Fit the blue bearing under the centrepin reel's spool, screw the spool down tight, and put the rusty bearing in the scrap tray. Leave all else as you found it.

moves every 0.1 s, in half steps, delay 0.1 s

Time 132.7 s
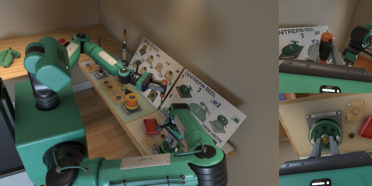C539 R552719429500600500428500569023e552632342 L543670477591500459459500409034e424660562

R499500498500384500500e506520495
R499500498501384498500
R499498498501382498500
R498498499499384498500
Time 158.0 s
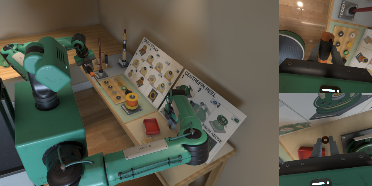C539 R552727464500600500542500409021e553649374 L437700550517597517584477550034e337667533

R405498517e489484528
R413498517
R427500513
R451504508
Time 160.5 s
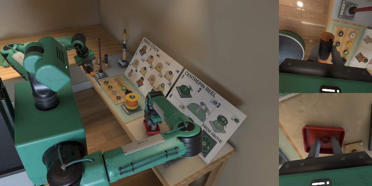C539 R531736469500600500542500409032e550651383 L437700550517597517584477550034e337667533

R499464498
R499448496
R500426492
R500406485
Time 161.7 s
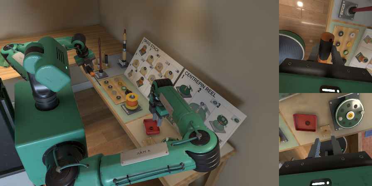C539 R534699442500600501542501409032e552630349 L437700550517597517584477550034e337667533

R505472437
R502482461
R501492484
R500498494
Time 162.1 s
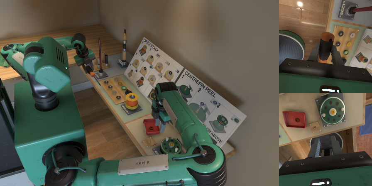C539 R535694431500600501542501409032e551628340 L437700550517597517584477550034e337667533

hold
hold
hold
B500502500
B499510500
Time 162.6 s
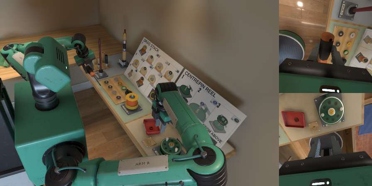C539 R535694430500600500542500409032e551628340 L437700550517597517584477550034e337667533

B497521500
B495533500
R494496505 B493543500
B492552500
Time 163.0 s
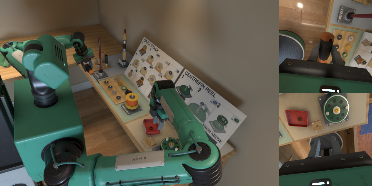C539 R531694439500600500542501409032e544628351 L432699558516597517584477550034e331667544

B491559499
B491565499
B491568500
B490569500
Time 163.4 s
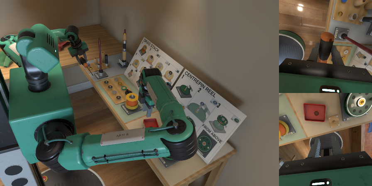C539 R517694460500600500542500409032e531628373 L420700580517597517584477549034e318667567

B490567500
B490565500
B491561500
B492553499
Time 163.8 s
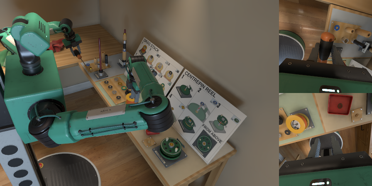C539 R503694485500600500542500409032e517628396 L405700604517597517584477549034e304667590

B494545499
B495535500
B497524500
B498513500
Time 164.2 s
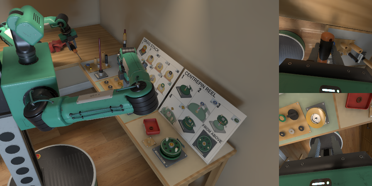C539 R494694500500600500542500409032e509628409 L396700619517597517584477549034e296667604

hold
hold
hold
hold
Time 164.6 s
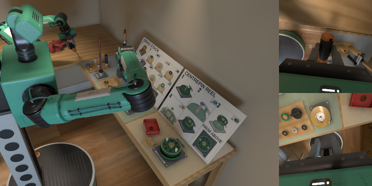C539 R493694501500600500542500409032e508628410 L395700620517597517584477549034e295667605

hold
hold
hold
L501496498
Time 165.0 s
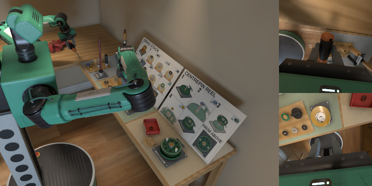C539 R493694501500600500542500409032e508628411 L395700621517597517584477549034e295667605

L508498509
L521498521
L541498544
L559498562
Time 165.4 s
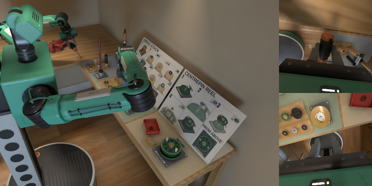C539 R493694501500600500542500409032e508628411 L397700623517597517584477549034e297667607

L571498576
L576498581
L578498582
L578498582502500499500
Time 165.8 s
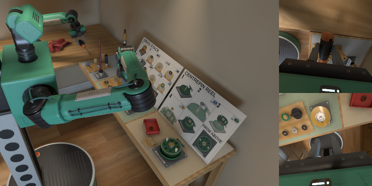C539 R493694501500600500542500409032e508628411 L413700640516597516584478549034e315662620

L582498581
L583500579
L584502576
L587502572502502499500
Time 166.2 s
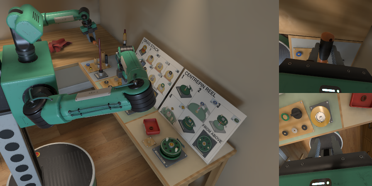C539 R493694501500600500542500409032e508628410 L430701657516597516584478549034e333661629

Re501502504 L590504569e600490528
L590508567
L593506566
L595510560
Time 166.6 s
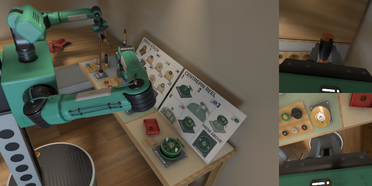C539 R493694501500600500542500409032e508628410 L449703672517597516584478549034e354659634

L599512553
L597518540
L591528511
L582534479
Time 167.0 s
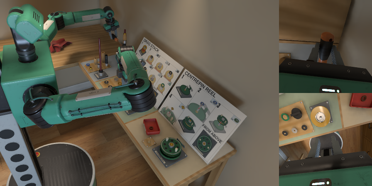C539 R493694501500600500542500409032e508628410 L469708682517597516584477549034e376660634

L569540450e559508493
L558540434e542508494
L551540428e535508494
L546538432e536512492
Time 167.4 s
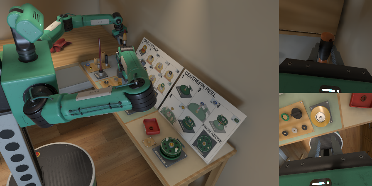C539 R493694501500600500542500409032e508628410 L483717672517597517584477548034e385661633

L537526446e530514492
L521518465e525512495
L510506482
hold
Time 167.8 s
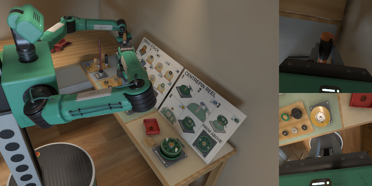C539 R493694501500600500542500409032e508628410 L490723663517597517584477548034e389663632

hold
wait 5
L499494498
hold
hold
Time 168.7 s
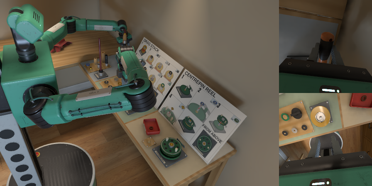C539 R493694501500600500542500409032e508628410 L490723663517597517584477548034e389663632

hold
L502506494
L506516494
L511528491
L514534490
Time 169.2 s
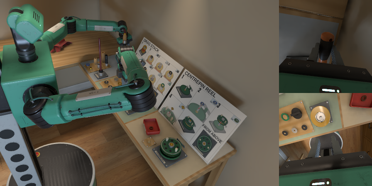C539 R493694501500600500542500409032e508628410 L491725662517597517584477548034e391664632

L512536493
L509534498
L504524501
L501514498
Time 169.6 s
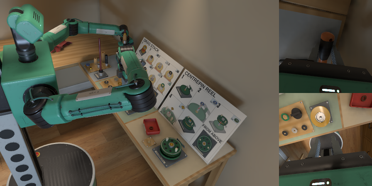C539 R493694501500600500542500409032e508628410 L494732662517597517584477548034e393667631

L501502498
hold
hold
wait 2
L499498498500500500510
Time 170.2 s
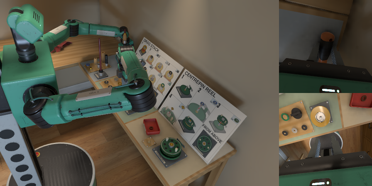C539 R493694501500600500542500409032e508628410 L494735662517597517584477548034e394668631

L499498498500500500508
hold
L499496498
hold
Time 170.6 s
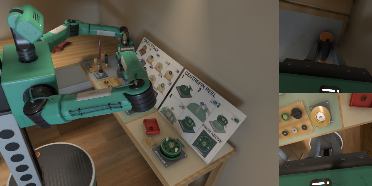C539 R493694501500600500542500409032e508628410 L494735662517597517584477548042e394668631

hold
hold
hold
L499490498
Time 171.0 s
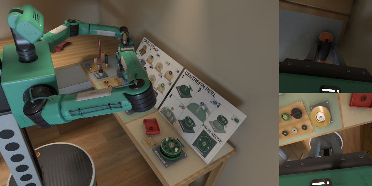C539 R493694501500600500542500409032e508628410 L494735662517597517584477548042e394668631

L495480494
L492460491
L486440490
L478422496
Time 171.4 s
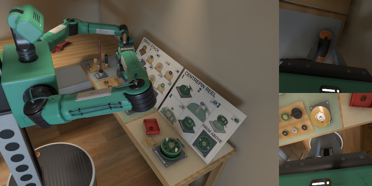C539 R493694501500600500542500409032e508628410 L493728661517597517584477548042e392665631

L467410505
L454406507500500500529
L440414505
L425424498e434474509
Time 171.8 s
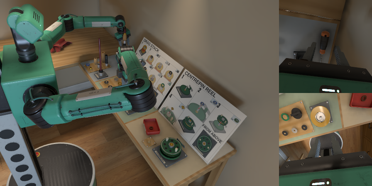C539 R493694501500600500542500409032e508628410 L485712662517597517584477548064e385661633

L413438490e424478508
L406450486
L403458483
L401462481
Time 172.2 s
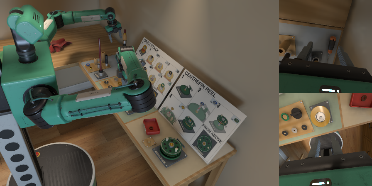C539 R493694501500600500542500409032e508628410 L465698660517597517584476548071e363657635

L401468476
L399470474
L399476469
L403482468
